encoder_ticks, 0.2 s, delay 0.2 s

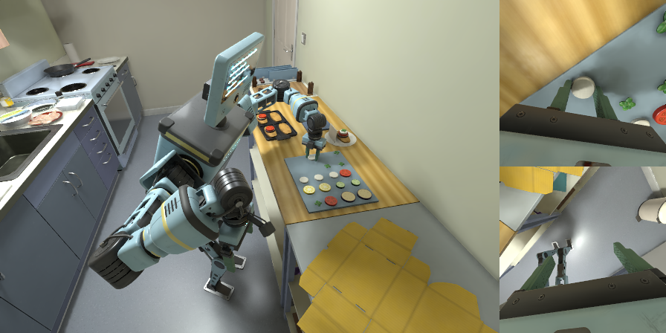R joints 157 76 -96 113 112 -115 41, 378 -411 256, 0 0 -100, 0 -100 0, 110. L joints -46 113 67 114 92 -79 119, 451 350 24, 0 -1 -100, 96 -29 0, 42. Torso joints 388. Base. Camera 565 -743 823, -31 72 -62, 93 36 -6
3833,2918,957,3330,3321,737,2511,110,1520,3333,2808,3348,3097,1148,3404,42,388,0,0,2048

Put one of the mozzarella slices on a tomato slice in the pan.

3834,2918,957,3331,3321,737,2511,110,1544,3327,2814,3353,3114,1125,3401,41,388,0,0,2048
